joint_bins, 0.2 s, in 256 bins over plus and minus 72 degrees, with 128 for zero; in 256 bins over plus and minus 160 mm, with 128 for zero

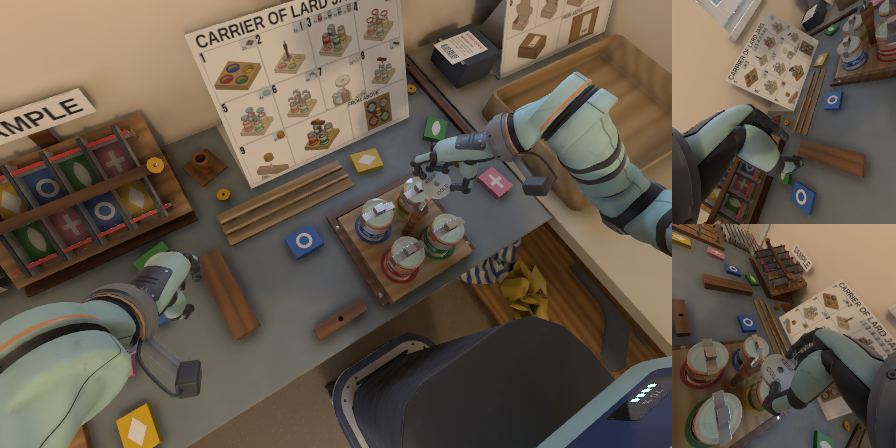R joints 33 31 -20 128 86 -116 60, 407 -102 181, -9 10 -99, 80 60 -1, 25, tips 13 14 91, 14 65 91, 5 38 53. L joints 74 100 -80 126 97 -40 22, 423 295 211, 0 0 -100, -82 58 0, 16, tips 13 -19 104, 13 -60 105, 6 -36 62. Torso joints 280. Base. Camera 255 210 656, 33 -25 -91, -51 -86 6

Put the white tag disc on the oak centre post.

131 125 125 128 131 129 129 30 128 128 128 128 128 128 128 128 128 128 128 128 128 128 128 128 52 128 128 128 128 128 128 128 128 128 128 128 128 128
